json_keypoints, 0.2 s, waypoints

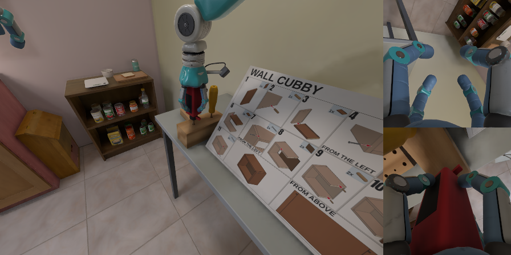R 548 -129 151, 3 -2 -100, -49 87 -3, 41, tips 0 -29 123, 26 0 124, 0 26 123, -28 0 123. L 488 223 344, 58 0 -82, -1 100 0, 46, tips 0 30 123, 30 0 123, 0 -30 123, -30 0 123. Base. Head -15 38. Camera 160 -22 368, 77 -20 -61, -25 -97 0
{"right": {"points": [545.0, -127.3, 271.1, 563.1, -156.0, 152.0, 533.2, -102.6, 150.3], "thumb": [0.0, -28.6, 122.9], "index": [26.3, 0.0, 123.5], "middle": [0.0, 26.0, 123.3], "ring": [-28.3, 0.0, 123.2]}, "left": {"points": [418.5, 222.2, 442.3, 487.4, 255.8, 344.2, 488.0, 189.7, 344.3], "thumb": [0.0, 29.7, 122.9], "index": [30.1, 0.0, 122.5], "middle": [0.0, -29.8, 122.9], "ring": [-29.5, 0.0, 122.9]}, "base": [0.0, 0.0, 0.000], "head": [-0.254, 0.655]}

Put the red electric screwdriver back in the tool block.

{"right": {"points": [545.1, -127.0, 270.8, 567.3, -163.3, 151.9, 529.0, -94.9, 149.7], "thumb": [0.0, -40.6, 122.9], "index": [40.3, 0.0, 123.5], "middle": [0.0, 40.0, 123.4], "ring": [-40.3, 0.0, 123.2]}, "left": {"points": [418.6, 222.3, 442.3, 487.4, 255.9, 344.2, 488.0, 189.7, 344.3], "thumb": [0.0, 30.1, 122.9], "index": [30.8, 0.0, 122.5], "middle": [0.0, -29.9, 122.9], "ring": [-30.1, 0.0, 122.9]}, "head": [-0.252, 0.655]}
